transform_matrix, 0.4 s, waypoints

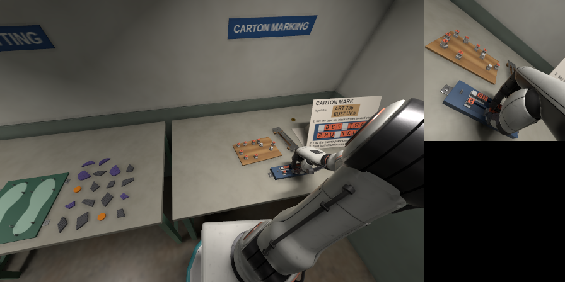R 423 -310 48, 4 -1 -100, 100 6 4, 0, tips 21 50 176, 23 79 178, 9 64 89, -14 61 80, -31 59 73. Base. Camera 20 151 729, 67 -3 -74, -5 -100 0
matrix: -0.061 0.997 0.037 0.423 0.998 0.062 -0.012 -0.310 -0.014 0.036 -0.999 0.048; gripper: 0.000; thumb: 0.021 0.050 0.176; index: 0.023 0.079 0.178; middle: 0.009 0.064 0.089; ring: -0.014 0.061 0.080; little: -0.031 0.059 0.073
base: 0.000 0.000 0.000

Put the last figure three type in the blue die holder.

matrix: -0.060 0.998 0.036 0.424 0.998 0.061 -0.012 -0.315 -0.014 0.035 -0.999 0.047; thumb: 0.022 0.059 0.174; index: 0.024 0.072 0.175; ring: -0.015 0.061 0.080; little: -0.030 0.059 0.073
